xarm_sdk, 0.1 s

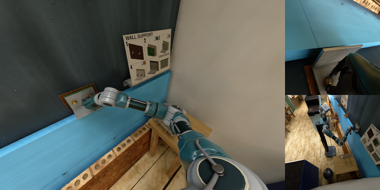R 661 -18 1154, 99 7 -8, -11 73 -68, 6, tips 13 31 124, 16 59 125, 7 44 68, -10 41 61, -22 40 55. Base. Head -32 40. Camera 126 -48 1540, 65 -40 -65, -53 -85 0
arm.set_servo_cartesian([661.2, -17.7, 1153.9, -97.1, 47.0, -91.1])
arm.set_gripper_position(54)
arm.move_thumb(13.4, 30.6, 124.5)
arm.move_index(16.0, 59.2, 125.0)
arm.move_middle(6.7, 44.1, 68.4)
arm.move_ring(-9.7, 41.1, 60.7)
arm.move_little(-21.7, 40.3, 55.0)
base.move(0.0, 0.0, 0.0)
head.move(-31.9, 40.0)

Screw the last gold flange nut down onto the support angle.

arm.set_servo_cartesian([660.8, -17.9, 1153.4, -106.0, 73.7, -101.1])
arm.set_gripper_position(0)
arm.move_thumb(17.4, 48.6, 118.5)
arm.move_index(18.0, 45.2, 120.0)
arm.move_middle(6.6, 44.1, 67.2)
arm.move_ring(-9.7, 42.1, 58.7)
arm.move_little(-21.5, 40.7, 53.6)
head.move(-31.8, 40.0)
